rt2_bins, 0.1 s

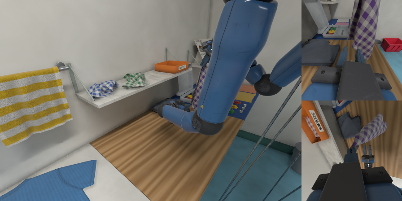R 554 -27 1242, 54 14 -83, -76 -34 -55, 2. L 554 80 990, 47 -85 -22, -88 -45 -15, 28. Base. Camera -191 502 1408, 89 -22 -41, -27 -96 -6

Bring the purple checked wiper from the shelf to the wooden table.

0 128 128 128 128 128 128 240 135 122 127 129 125 125 183 128 128 128
